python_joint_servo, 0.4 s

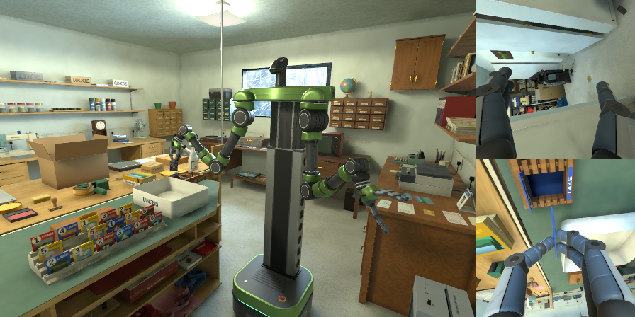R joints 77 22 118 7 -101 -157, 251 -685 187, 31 9 -95, -3 100 9, 0, tips 0 -9 145, 12 7 146, -12 7 147. L joints 56 0 133 0 -101 0, 369 636 196, 55 78 -31, -18 -25 -95, 126, tips 0 75 145, 12 -74 147, -12 -74 147. Torso joints 612. Base. Camera 1389 649 587, -80 -56 -22, -57 82 1
right.servo_j([1.336, 0.383, 2.053, 0.117, -1.771, -2.746])
right.gripper.move(0.000)
right.move_thumb(0.000, -0.009, 0.145)
right.move_index(0.012, 0.007, 0.146)
right.move_middle(-0.012, 0.007, 0.147)
left.servo_j([0.970, 0.000, 2.315, 0.006, -1.756, -0.007])
left.gripper.move(0.126)
left.move_thumb(0.000, 0.075, 0.145)
left.move_index(0.012, -0.074, 0.147)
left.move_middle(-0.012, -0.074, 0.147)
torso.move(0.612)
base.move(0.000, 0.000, 0.000)

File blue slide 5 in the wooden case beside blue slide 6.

right.servo_j([1.459, 0.344, 1.940, 0.194, -1.629, -2.853])
right.gripper.move(0.001)
right.move_thumb(0.000, 0.000, 0.141)
right.move_index(0.012, 0.001, 0.143)
right.move_middle(-0.012, -0.001, 0.143)
left.servo_j([0.969, 0.001, 2.314, 0.005, -1.756, -0.006])
